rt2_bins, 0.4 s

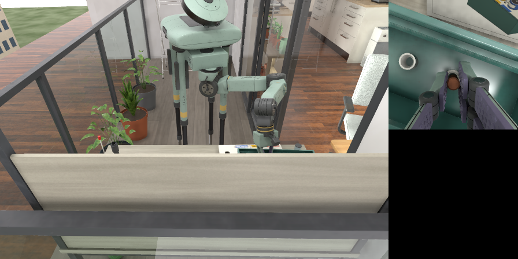R 811 51 78, 33 0 -94, 1 -100 0, 12. Base. Camera 1439 -415 807, -78 20 -59, 27 96 -3

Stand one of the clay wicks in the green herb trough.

0 128 128 123 128 128 128 255 128 128 128
